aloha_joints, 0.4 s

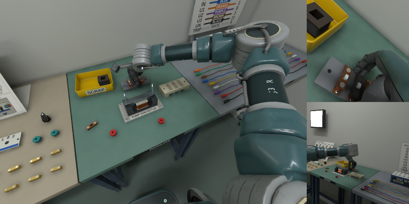R joints 100 39 -113 97 -119 53 -115, 628 -96 22, 0 0 -100, 99 12 0, 52, tips 15 12 124, 24 79 125, 7 79 125, -10 40 61, -21 39 55. Torso joints 648. Base. Camera 127 -27 482, 59 -20 -79, -32 -95 0
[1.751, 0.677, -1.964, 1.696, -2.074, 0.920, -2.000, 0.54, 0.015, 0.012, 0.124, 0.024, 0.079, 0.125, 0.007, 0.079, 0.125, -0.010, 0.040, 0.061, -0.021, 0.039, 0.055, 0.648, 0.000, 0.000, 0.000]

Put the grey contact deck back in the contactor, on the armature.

[1.900, 0.756, -1.927, 1.892, -1.986, 1.056, -1.973, 0.39, 0.017, 0.039, 0.119, 0.023, 0.065, 0.123, 0.006, 0.066, 0.122, -0.010, 0.040, 0.058, -0.021, 0.040, 0.052, 0.649, 0.000, 0.000, 0.000]
